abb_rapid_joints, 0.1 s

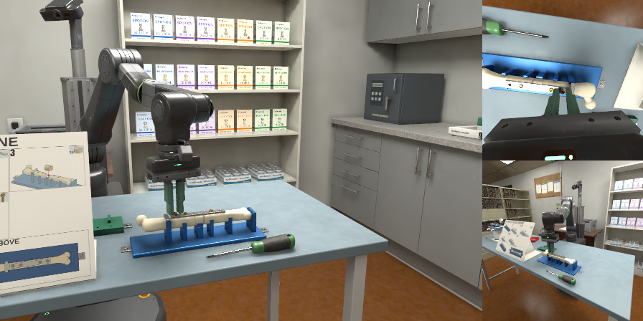R joints -23 55 43 0 82 -168, 707 205 936, 0 0 -100, 19 -98 0, 13. Torso joints 392. Base. Camera 1522 51 1227, -91 35 -21, 36 93 1
MoveAbsJ [-23.0,55.1,42.5,0.0,82.4,-167.8], vmax, fine, tool0;
g_MoveTo 12.5;
Set_torso [391.6];
Set_base [0.0,0.0,0.0];

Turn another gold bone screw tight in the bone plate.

MoveAbsJ [-23.0,55.3,42.3,0.0,82.6,-167.8], vmax, fine, tool0;
g_MoveTo 0.0;
Set_base [0.0,0.1,0.0];
